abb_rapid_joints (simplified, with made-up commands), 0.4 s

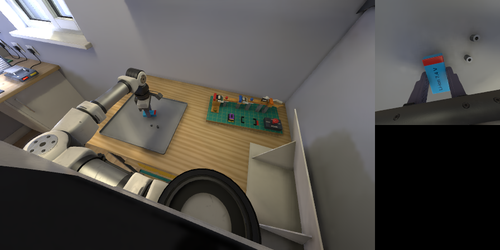R joints -93 92 93 96 88 87 64, 618 375 40, 0 0 -100, -92 -38 0, 34. Torso joints 639. Base. Head 18 54. Camera 239 23 571, 56 18 -81, 31 -95 0
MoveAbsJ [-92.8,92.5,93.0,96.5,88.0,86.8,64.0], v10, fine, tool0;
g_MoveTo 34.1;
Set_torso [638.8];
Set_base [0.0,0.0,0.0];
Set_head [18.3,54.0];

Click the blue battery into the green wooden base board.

MoveAbsJ [-86.6,93.7,90.2,106.5,86.5,89.2,51.3], v300, fine, tool0;
g_MoveTo 0.0;
Set_torso [640.8];
